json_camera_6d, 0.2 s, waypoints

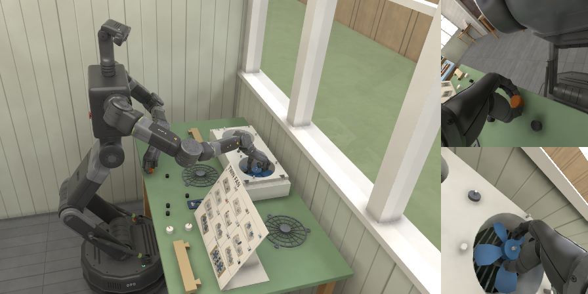R 181 111 1929, -5 84 54, 96 -11 27, 58, tips 15 10 124, 23 83 125, 7 83 125, -10 41 66, -22 39 59. L -360 113 1975, -6 84 54, 36 -49 80, 23, tips 15 -27 124, 23 -64 125, 6 -65 125, -10 -42 56, -22 -42 51. Base. Camera 2006, 6 -84 -54
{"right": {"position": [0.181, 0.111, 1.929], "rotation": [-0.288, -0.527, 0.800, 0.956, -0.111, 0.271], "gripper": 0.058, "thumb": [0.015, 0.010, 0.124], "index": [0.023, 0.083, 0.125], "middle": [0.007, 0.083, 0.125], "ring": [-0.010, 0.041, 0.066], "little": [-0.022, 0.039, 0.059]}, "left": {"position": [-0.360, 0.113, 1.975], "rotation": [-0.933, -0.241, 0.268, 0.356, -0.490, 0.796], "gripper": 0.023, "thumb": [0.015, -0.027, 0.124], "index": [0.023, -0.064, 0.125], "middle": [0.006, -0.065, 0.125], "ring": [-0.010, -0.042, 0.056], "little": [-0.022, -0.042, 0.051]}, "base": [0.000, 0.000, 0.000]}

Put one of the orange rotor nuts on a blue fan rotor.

{"right": {"position": [0.181, 0.111, 1.928], "rotation": [-0.288, -0.526, 0.800, 0.956, -0.112, 0.271], "gripper": 0.059, "thumb": [0.015, 0.010, 0.124], "index": [0.023, 0.083, 0.125], "middle": [0.007, 0.083, 0.125], "ring": [-0.010, 0.041, 0.066], "little": [-0.021, 0.039, 0.060]}, "left": {"position": [-0.360, 0.113, 1.975], "rotation": [-0.933, -0.242, 0.268, 0.356, -0.490, 0.796], "gripper": 0.008, "thumb": [0.016, -0.041, 0.121], "index": [0.022, -0.058, 0.123], "middle": [0.006, -0.057, 0.123], "ring": [-0.010, -0.041, 0.056], "little": [-0.022, -0.042, 0.050]}, "base": [0.000, 0.000, 0.000]}
